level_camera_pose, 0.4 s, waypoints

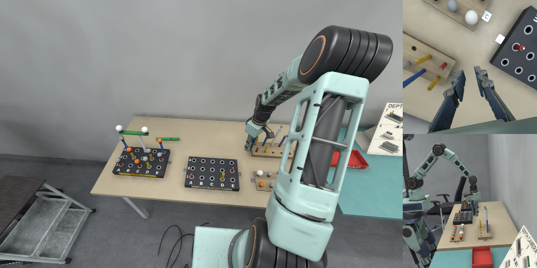R 256 647 501, -1 100 -1, -76 -1 -65, 25. Base. Camera 758, 0 74 67, 100 0 0
R564662375499600499424499435025 B500500500

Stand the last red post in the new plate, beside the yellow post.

R581666383500600499424500435025
